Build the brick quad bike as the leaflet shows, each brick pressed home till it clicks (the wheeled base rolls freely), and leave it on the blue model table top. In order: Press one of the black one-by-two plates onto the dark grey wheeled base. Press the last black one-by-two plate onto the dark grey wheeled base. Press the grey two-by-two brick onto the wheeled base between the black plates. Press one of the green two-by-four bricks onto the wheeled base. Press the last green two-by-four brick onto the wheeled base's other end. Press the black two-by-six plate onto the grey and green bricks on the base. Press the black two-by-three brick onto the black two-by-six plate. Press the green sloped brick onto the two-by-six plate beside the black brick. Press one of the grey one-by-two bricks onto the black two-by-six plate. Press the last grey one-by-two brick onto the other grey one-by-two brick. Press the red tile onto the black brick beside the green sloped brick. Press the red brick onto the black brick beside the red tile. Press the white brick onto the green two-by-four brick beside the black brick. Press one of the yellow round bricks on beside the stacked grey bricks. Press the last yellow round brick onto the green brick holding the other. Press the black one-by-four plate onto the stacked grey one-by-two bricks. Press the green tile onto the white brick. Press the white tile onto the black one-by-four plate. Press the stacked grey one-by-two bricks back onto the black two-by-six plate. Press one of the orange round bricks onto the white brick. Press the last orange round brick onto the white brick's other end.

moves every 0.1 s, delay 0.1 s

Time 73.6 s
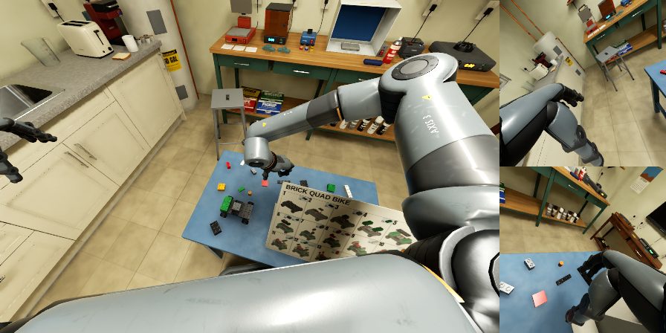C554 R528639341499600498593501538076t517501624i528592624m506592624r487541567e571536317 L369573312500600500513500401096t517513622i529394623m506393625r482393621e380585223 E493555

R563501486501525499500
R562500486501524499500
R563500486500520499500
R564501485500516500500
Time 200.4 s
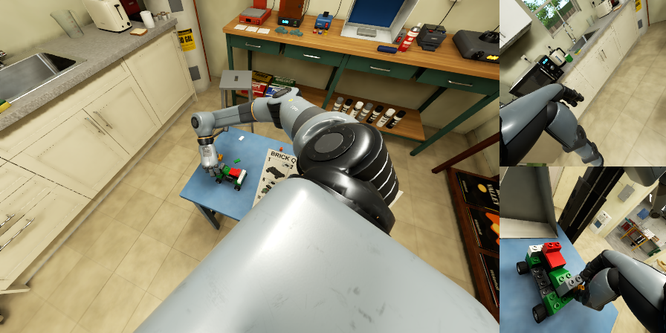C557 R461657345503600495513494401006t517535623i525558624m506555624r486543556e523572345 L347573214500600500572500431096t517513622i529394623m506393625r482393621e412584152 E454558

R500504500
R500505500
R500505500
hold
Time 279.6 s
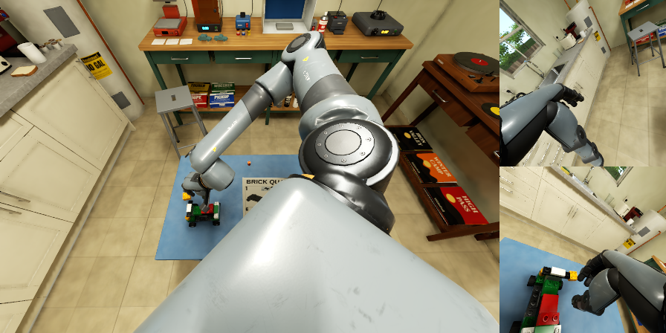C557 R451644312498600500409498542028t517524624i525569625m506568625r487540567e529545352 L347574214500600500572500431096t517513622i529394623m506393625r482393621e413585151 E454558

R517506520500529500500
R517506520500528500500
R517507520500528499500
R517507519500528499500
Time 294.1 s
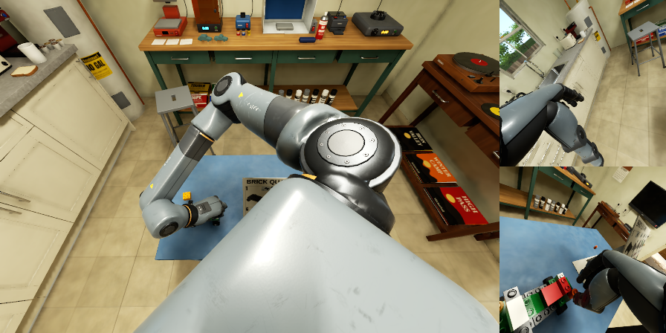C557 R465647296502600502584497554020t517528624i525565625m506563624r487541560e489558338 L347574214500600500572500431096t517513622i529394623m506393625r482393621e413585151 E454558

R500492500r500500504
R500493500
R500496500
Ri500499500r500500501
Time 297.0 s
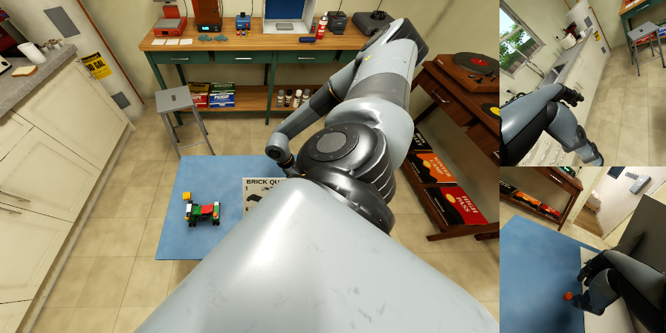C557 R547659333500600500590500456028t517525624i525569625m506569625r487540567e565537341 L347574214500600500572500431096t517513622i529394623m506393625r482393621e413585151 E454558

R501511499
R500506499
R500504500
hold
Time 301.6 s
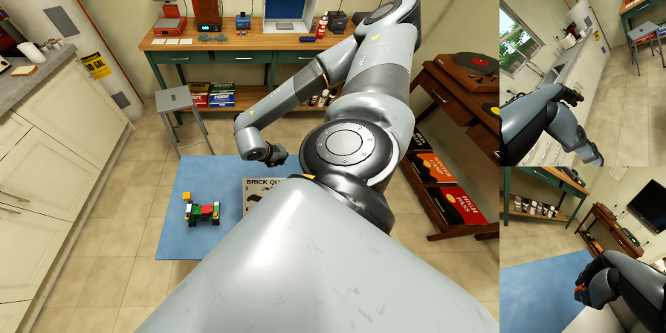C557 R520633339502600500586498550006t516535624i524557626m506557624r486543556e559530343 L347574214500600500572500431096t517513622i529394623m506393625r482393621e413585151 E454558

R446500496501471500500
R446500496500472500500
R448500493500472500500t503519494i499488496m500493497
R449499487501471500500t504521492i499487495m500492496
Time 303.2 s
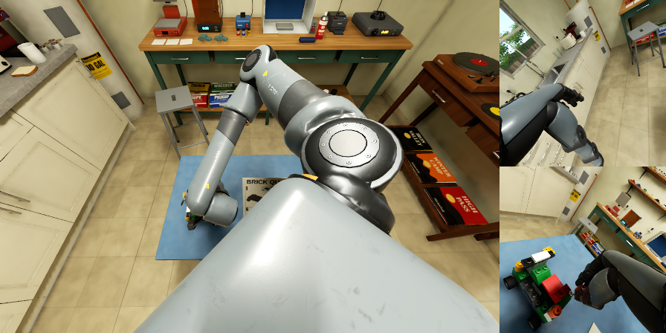C557 R465648308499600504461495592006t516535624i524557626m506557624r486543556e506550348 L347574214500600500572500431096t517513622i529394623m506393625r482393621e413585151 E454558

R500503500
hold
hold
hold
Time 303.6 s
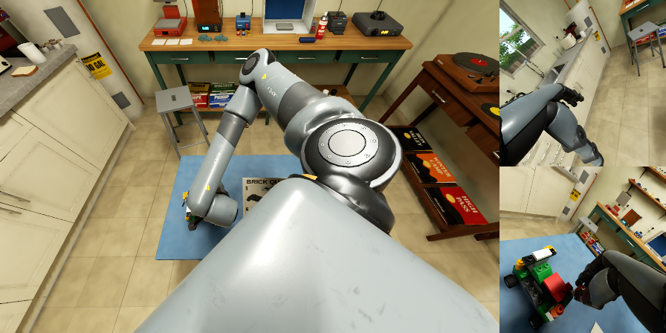C557 R465650308499600504461495592007t516534624i524557626m506557624r486543556e506551348 L347574214500600500572500431096t517513622i529394623m506393625r482393621e413585151 E454558

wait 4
R501491501
R502481503
R503471510
R505464517
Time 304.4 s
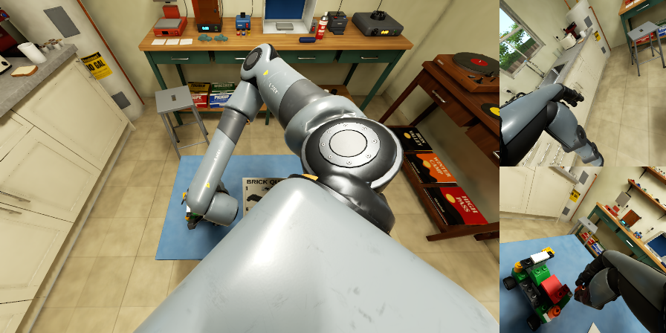C557 R466647308498600504461495592007t516534624i524557626m506557624r486543556e507548348 L347574214500600500572500431096t517513622i529394623m506393625r482393621e413585151 E454558

R506461522
R507463523
R506470522t503518494i499487495m500493497
R505480518t503516495i499488496m500494498
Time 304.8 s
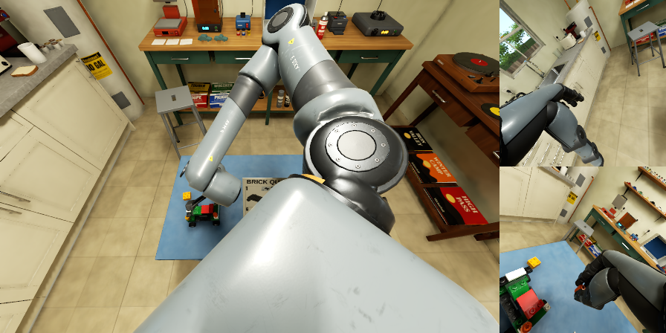C557 R468631317498600504461495592007t516534624i524557626m506557624r486543556e520532351 L347574214500600500572500431096t517513622i529394623m506393625r482393621e413585151 E454558

R503493511
R501503504
R500507502
R500505501
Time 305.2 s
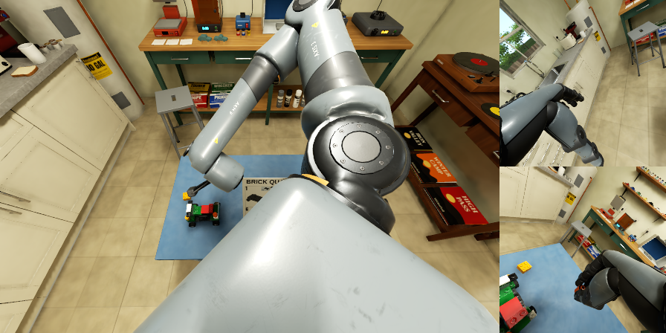C557 R469627322498600504461496592007t516534624i524557626m506557625r486543556e528527350 L347574214500600500572500431096t517513622i529394623m506393625r482393621e413585151 E454558

R500502500
hold
hold
hold
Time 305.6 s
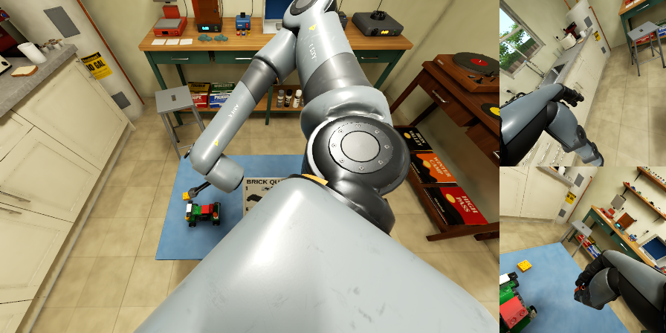C557 R469628322499600504461496592007t516534624i524557626m506557625r486543556e527528350 L347574214500600500572500431096t517513622i529394623m506393625r482393621e413585151 E454558

hold
R498502495500499501500
R497506488500498501500
R496517482499495502500
R494528478498492503500
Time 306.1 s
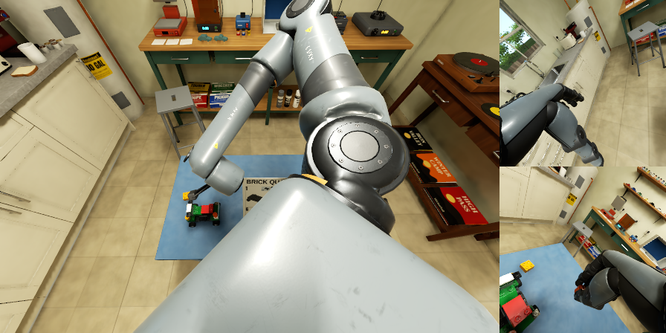C557 R468629320498600504460495592007t516534624i524557626m506557625r486543556e525530351 L347574214500600500572500431096t517513622i529394623m506393625r482393621e413585151 E454558

R493533478498491503500t503517494i499488495m500494497
R494533480498491503500t504520493i499487495m500493496
R496529485498493502500t504522492i499486494m500492495
R498523490499496501500
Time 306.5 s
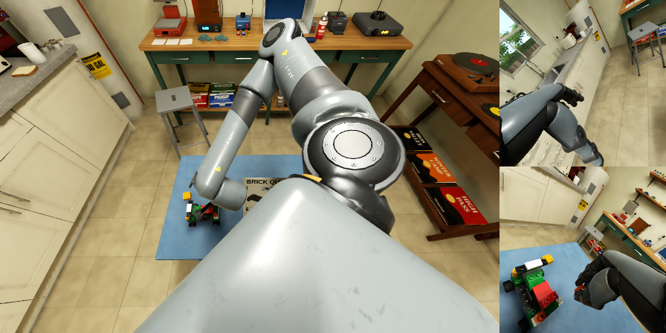C557 R466642311493600501449496586006t516534624i524557626m506557624r486543556e516541351 L347574214500600500572500431096t517513622i529394623m506393625r482393621e413585151 E454558

R499515495m500492496
R500510498t504519493i499487495m500493497
R501506500t503516495i499489496m500495498
R500504501
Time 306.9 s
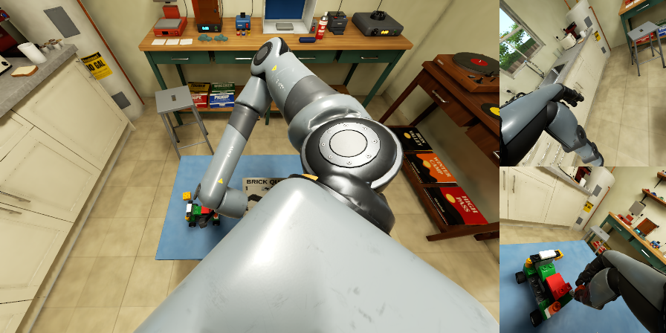C557 R465650308492600500446496584006t516534624i524557626m506557624r486543556e512547350 L347574214500600500572500431096t517513622i529394623m506393625r482393621e413585151 E454558

hold
hold
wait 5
R499501499498500500500
R498502498497500499500
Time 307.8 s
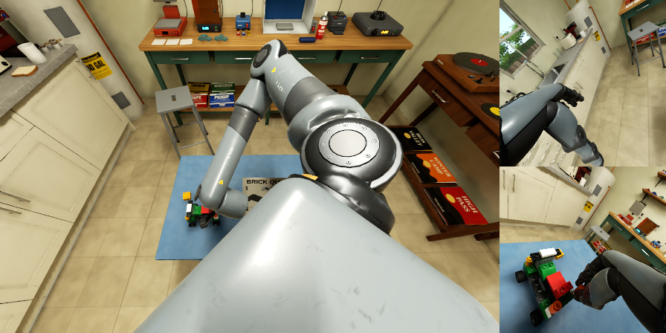C557 R465651308492600500446496584007t516534624i524557626m506557624r486543556e512548350 L347574214500600500572500431096t517513622i529394623m506393625r482393621e413585151 E454558

R499503499
hold
R500502500
hold
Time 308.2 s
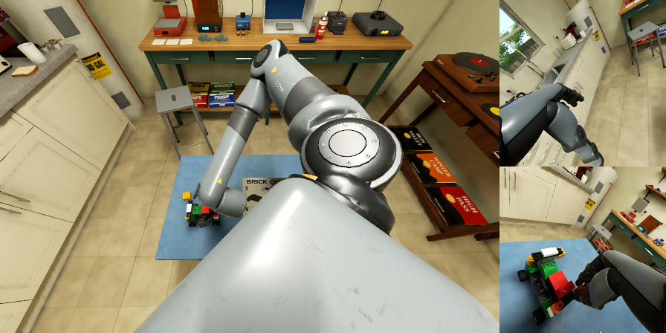C557 R465652308493600497446499584007t516534624i524557626m506557624r486543556e512548350 L347574214500600500572500431096t517513622i529394623m506393625r482393621e413585151 E454558

hold
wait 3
R500500499
hold
R500502500
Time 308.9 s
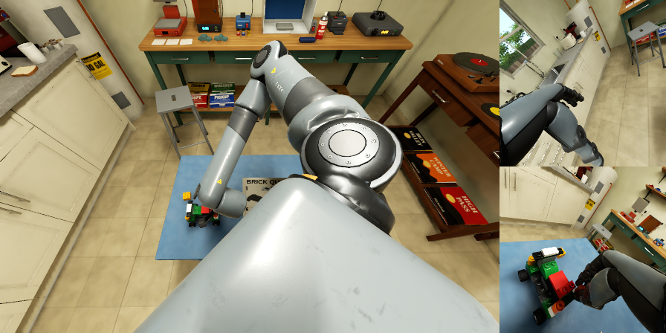C557 R464652307493600497446499584007t516534624i524557626m506557624r486543556e512548350 L347574214500600500572500431096t517513622i529394623m506393625r482393621e413585151 E454558

R500503500
R500503500
R500502500
R500502500t503517494m500494497
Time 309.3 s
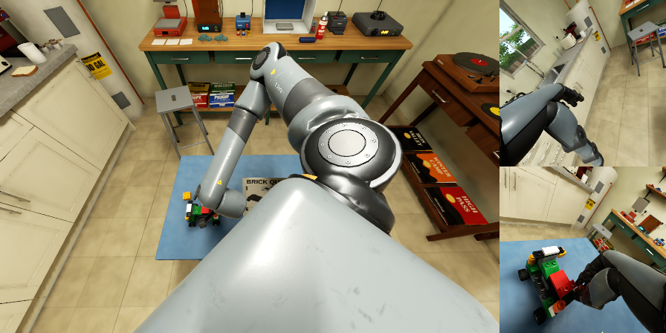C557 R464653307493600497446499584007t516534624i524557626m506557624r486543556e512549350 L347574214500600500572500431096t517513622i529394623m506393625r482393621e413585151 E454558

R500503500t503519493i499487495m500493497
R500504500t504521492i499486494m500492496
Rt504522492i499485494
hold
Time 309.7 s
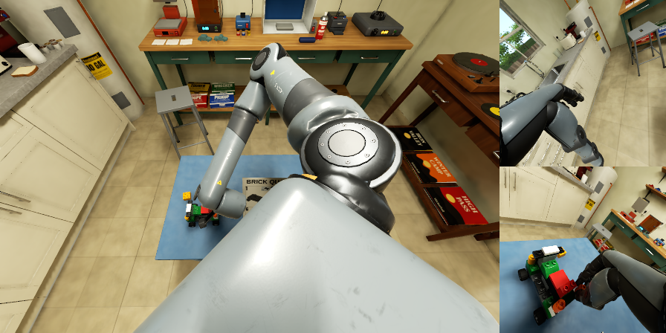C557 R464653308493600497446499584006t516535623i524557626m506557624r486543556e512549350 L347574214500600500572500431096t517513622i529394623m506393625r482393621e413585152 E454558

Rm500491496
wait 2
R501500500
R501497500
R500497499
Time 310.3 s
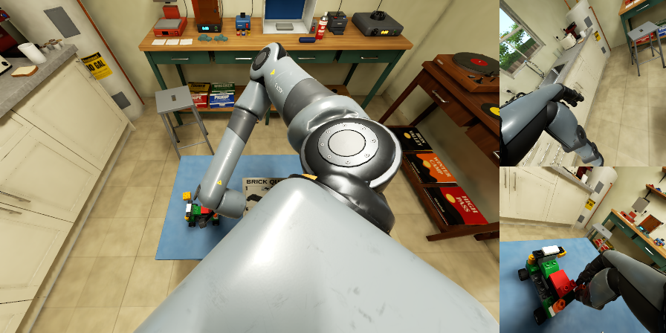C557 R464653307493600497446499584006t516535623i524557626m506558624r486543556e512549350 L347574214500600500572500431096t517513622i529394623m506393625r482393621e413585151 E454558

Rt503515495i499488495m500494497
R500499499
R500499499i499488496
hold
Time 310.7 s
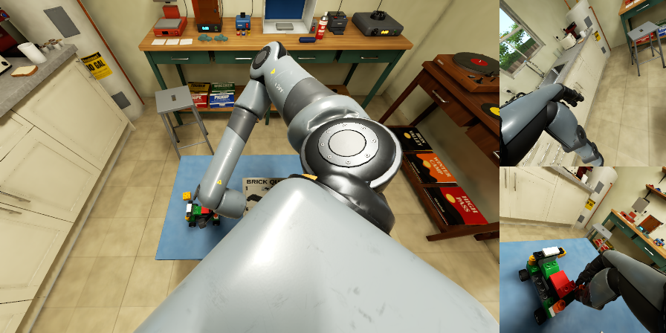C557 R464652307493600497446499584006t516535624i524557625m506557624r486543556e512549350 L347574214500600500572500431096t517513622i529394623m506393625r482393621e413585151 E454558

hold
hold
R500500500502500499500
R500500500503500498500
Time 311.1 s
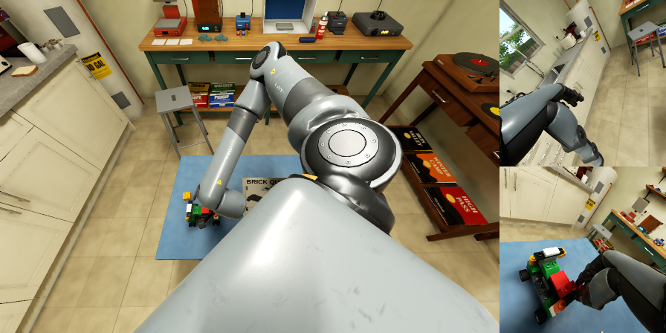C557 R464652307493600497446499584007t516535624i524557626m506557624r486543556e512549350 L347574214500600500572500431096t517513622i529394623m506393625r482393621e413585151 E454558

R500501500
R500502500
R500503500
hold
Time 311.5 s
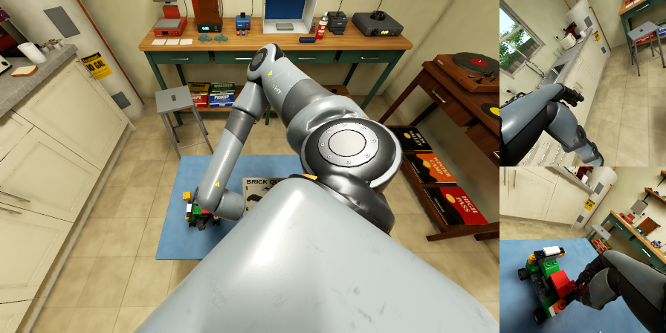C557 R464652307495600500446498584007t516535624i524557626m506557624r486543556e510550349 L347574214500600500572500431096t517513622i529394623m506393625r482393621e413585151 E454558

R500502500
R501503500t503518494i499487495
Rt502517494
Rt503518494i499486495m500493497
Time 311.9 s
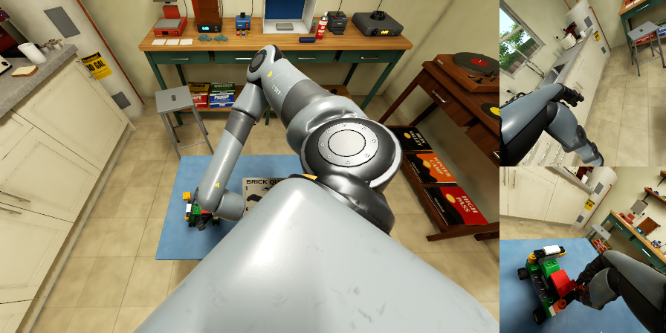C557 R464653307495600500446497584006t516535624i524557626m506557624r486543556e510550349 L347574214500600500572500431096t517513622i529394623m506393625r482393621e413585151 E454558

Rt503520493i499485495m500492497
Rt504521492i499485494m500491496
hold
hold
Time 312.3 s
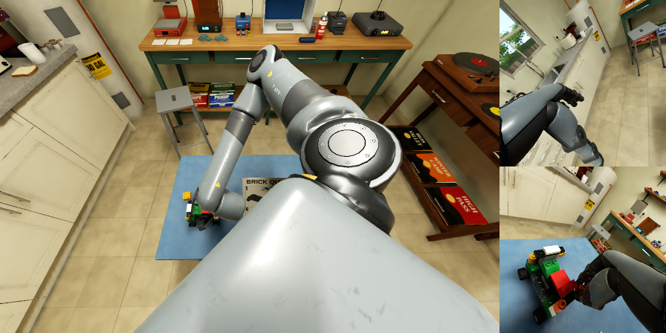C557 R464653307495600500446497584006t516535623i524557626m506557624r486543556e510550349 L347574214500600500572500431096t517513622i529394623m506393625r482393621e413585151 E454558

R500501500
R500498500
R500497500
R500497500t503518494i499487495m500493497
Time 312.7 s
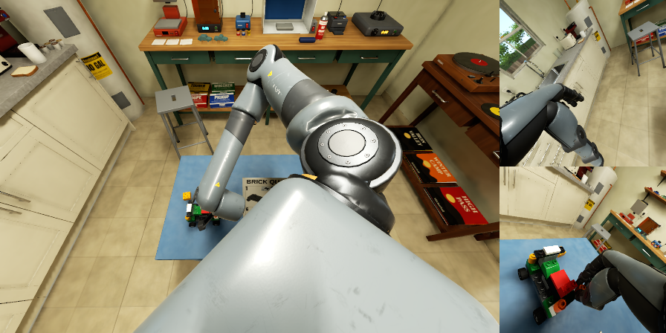C557 R464653307495600500446498584006t516535623i524557626m506557624r486543556e510550349 L347574214500600500572500431096t517513622i529394623m506393625r482393621e413585151 E454558

R500498500t503515495i499488495m500494497
hold
Ri499488496
hold
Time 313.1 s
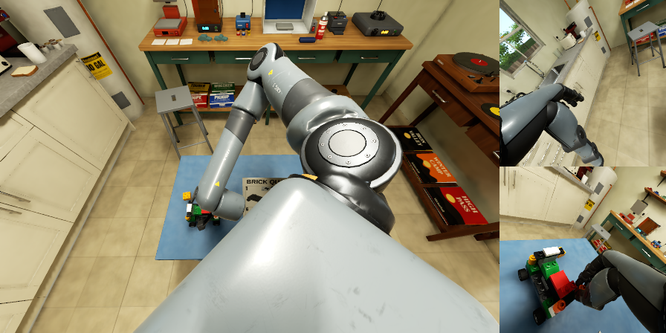C557 R464652307495600500446498584006t516534624i524557625m506557624r486543556e510549349 L347574214500600500572500431096t517513622i529394623m506393625r482393621e413585151 E454558

hold
R501500500502500499500
R501501499503500499500
hold
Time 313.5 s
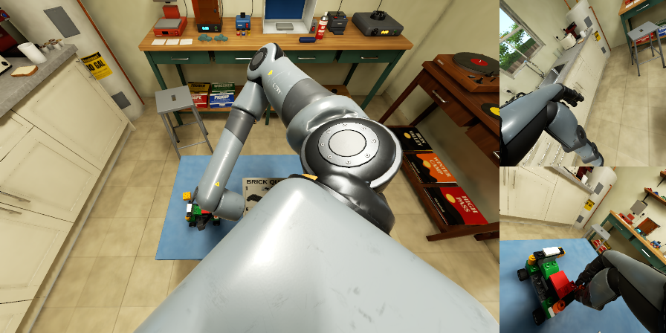C557 R465652307495600501446497584007t516534624i524557626m506557624r486543556e510549349 L347574214500600500572500431096t517513622i529394623m506393625r482393621e413585151 E454558

R500502500
R500503501
R501503500
R501502500
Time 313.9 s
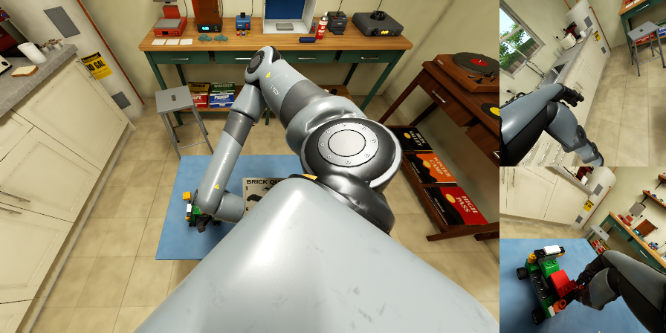C557 R465653307496600502446496584006t516534624i524557626m506557624r486543556e509551349 L347574214500600500572500431096t517513622i529394623m506393625r482393621e413585151 E454558

R500503500t503518494i499487495
Rt503520493i499486494m500493496
Rt503522492i499485494m500492496
hold
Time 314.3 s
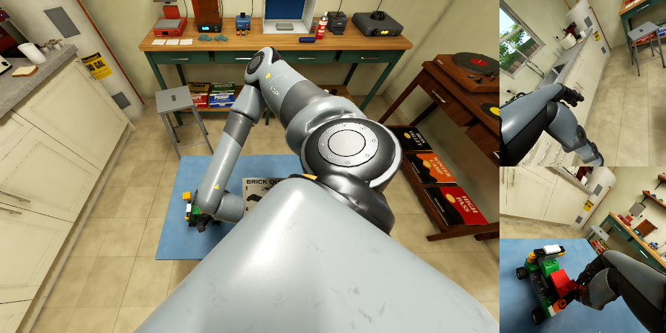C557 R464653307496600503446496584006t516535623i524557626m506557624r486543556e508551349 L347574214500600500572500431096t517513622i529394623m506393625r482393621e413585152 E454558

hold
R501500499
R501497499
R500497500
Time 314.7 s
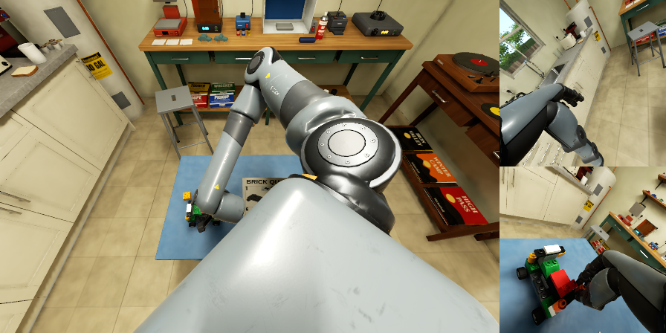C557 R464653307496600502446496584006t516535623i524557625m506557624r486543556e509551349 L347574214500600500572500431096t517513622i529394623m506393625r482393621e413585151 E454558

R500497500t504515496i499488496m500494498
hold
hold
Rt503516495
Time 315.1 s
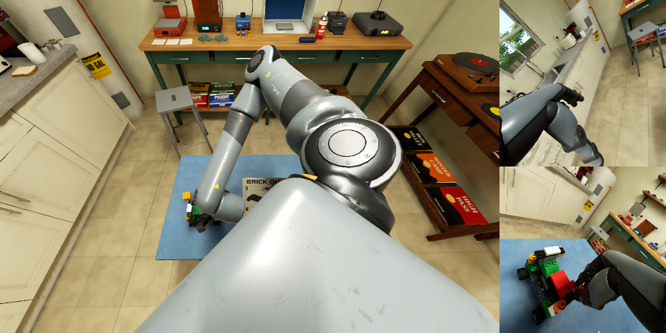C557 R465652307496600502446496584007t516534624i524557626m506557624r486543556e509550349 L347574214500600500572500431096t517513622i529394623m506393625r482393621e413585151 E454558

hold
hold
R500500501501500500500
R500501501502500500500
R500502500
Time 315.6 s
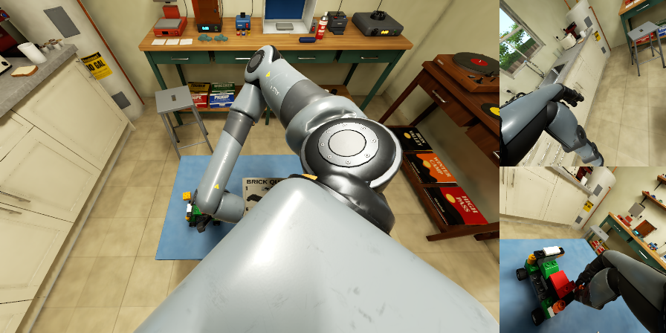C557 R465652307496600503446495584007t516534624i524557626m506557624r486543556e509550349 L347574214500600500572500431096t517513622i529394623m506393625r482393621e413585151 E454558

R500502500
R500502500
R500503500
hold
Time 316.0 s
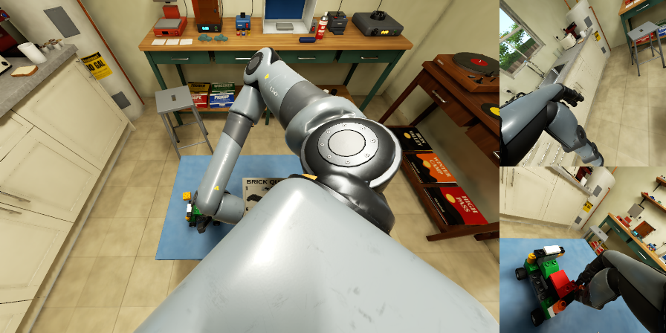C557 R465653307496600504446494584007t516534624i524557626m506557624r486543556e508551348 L347574214500600500572500431096t517513622i529394623m506393625r482393621e413585151 E454558

R500502500
hold
hold
hold
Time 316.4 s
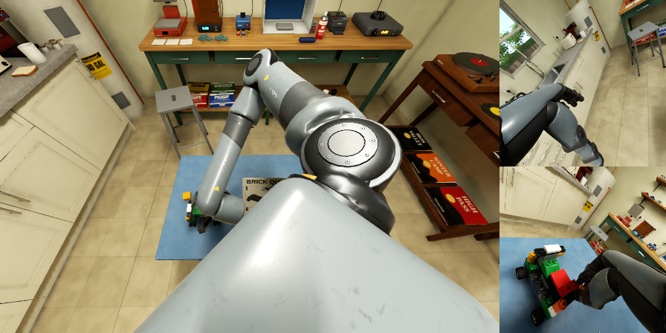C557 R464654307496600504446494584007t516534624i524557626m506557624r486543556e508552348 L347574214500600500572500431096t517513622i529394623m506393625r482393621e413585151 E454558

R500502500
R500503500
Rt502518494
Rt503519493i499487495m500494497
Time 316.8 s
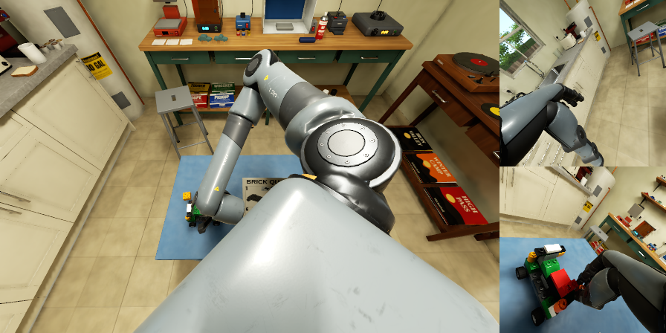C557 R464654307496600504446494584007t516534624i524557626m506557624r486543556e508552348 L347574214500600500572500431096t517513622i529394623m506393625r482393621e413585152 E454558

Rt503521492i499486494m500493496
Rt503522492i499485494m500492496
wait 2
R501503500
R501504500
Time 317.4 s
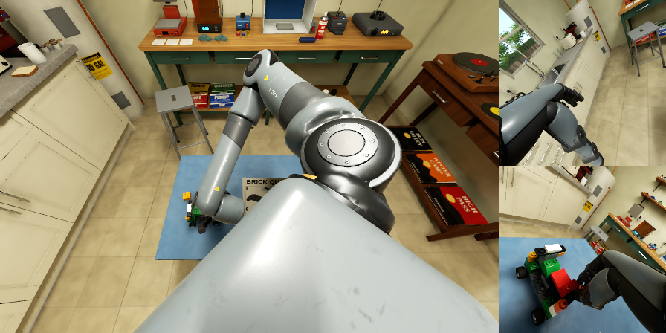C557 R464654307496600504446494584006t516535624i524557626m506557624r486543556e508552348 L347574214500600500572500431096t517513622i529394623m506393625r482393621e413585152 E454558

hold
R500504500
hold
hold
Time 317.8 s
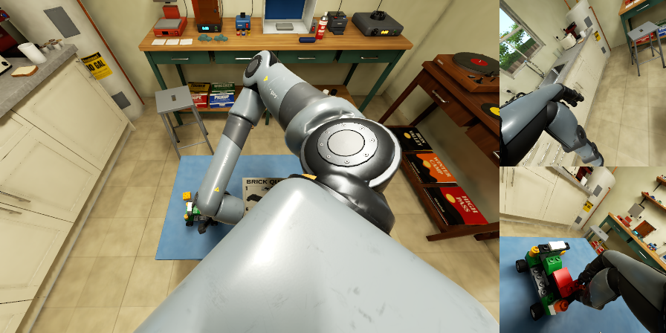C557 R464655307496600504446494584006t516535624i524557626m506557624r486543556e507552348 L347574214500600500572500431096t517513622i529394623m506393625r482393621e413585151 E454558

hold
R501501500
R501500500
hold
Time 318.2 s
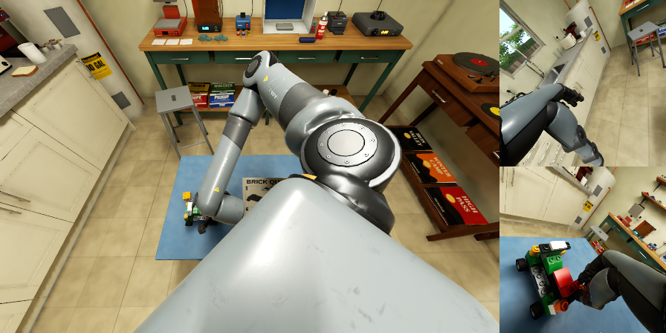C557 R464655307496600504446494584006t516535624i524557626m506557624r486543556e507552348 L347574214500600500572500431096t517513622i529394623m506393625r482393621e413585151 E454558

R500499500
R500499500
R500499500
Rt504518494i499487495m500493497
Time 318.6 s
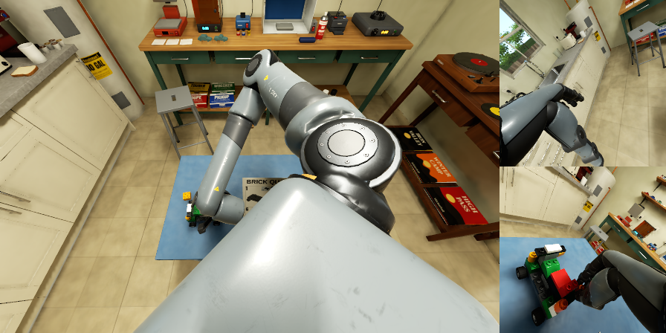C557 R464654307496600504446494584006t516535624i524557626m506557624r486543556e508552348 L347574214500600500572500431096t517513622i529394623m506393625r482393621e413585151 E454558

R500499500t504516494i499488495m500494497
Rt504515495
hold
Rt503516495i499488496m500495498
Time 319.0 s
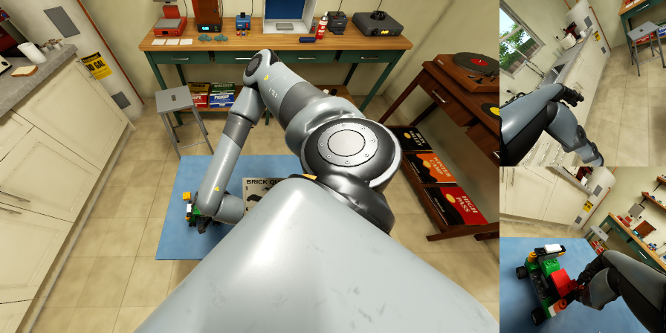C557 R465654307496600504446495584007t516534624i524557625m506557624r486543556e508552348 L347574214500600500572500431096t517513622i529394623m506393625r482393621e413585151 E454558

hold
hold
hold
hold
Rt501508498i500494498m500497499
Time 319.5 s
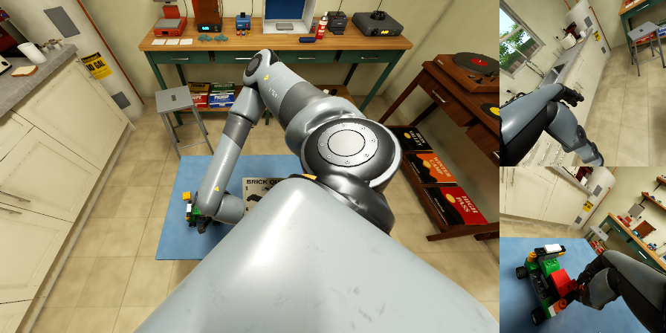C557 R464654307496600504446494584007t516534624i524557626m506557624r486543556e508552348 L347574214500600500572500431096t517513622i529394623m506393625r482393621e413585151 E454558

R500501500t501500500i500499500m500499500
Rt500499500i500501500m500501500
R501500500t500499500i500502500m500502500
R501499500t500498500i500502500m500503500
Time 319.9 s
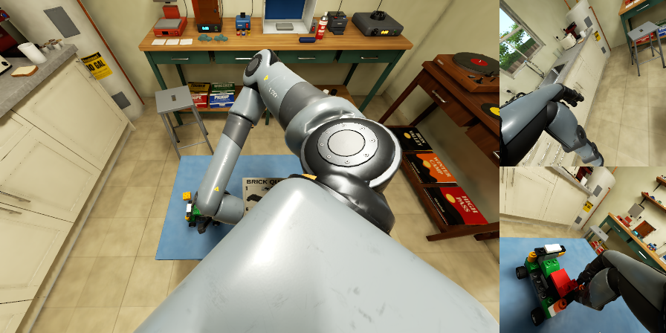C557 R464654307496600504446494584010t516532624i524558626m506558625r486543556e508552348 L347574214500600500572500431096t517513622i529394623m506393625r482393621e413585151 E454558

R500497500t500497500i500503500m500503500
Rt500494500i501512500m500506500r500498504
Rt500496500i501507499m500504500r500497506
Rt501499500i500503499r500498507
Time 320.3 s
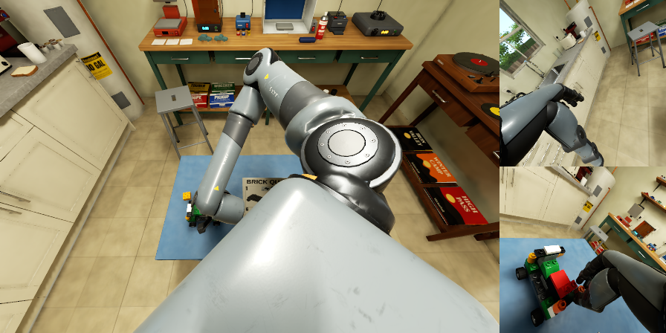C557 R464653307496600504446494584020t516528624i525565626m506563625r487542558e508551348 L347574214500600500572500431096t517513622i529394623m506393625r482393621e413585151 E454558

Ri500498499r500499506
Rr500500504
hold
Rr500500501
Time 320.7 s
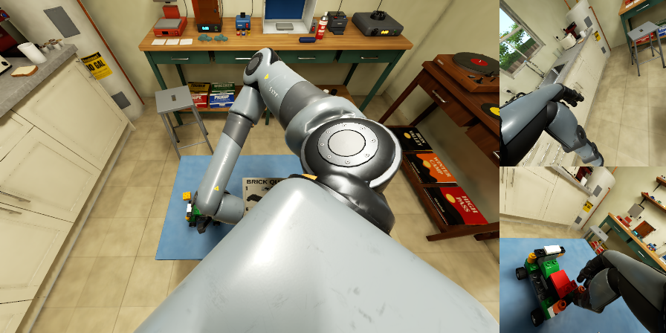C557 R465653307496600504446494584020t517528624i525565625m506565625r487540566e508551348 L347574214500600500572500431096t517513622i529394623m506393625r482393621e413585151 E454558

Rr500500501
Rt500504500i500496500m500497500
R501501500t500506500i499494500m500495500
Rt500506500i499494500m500495500
Rt500506500i499494500m500494500
Rt500501500i499494500m500494500
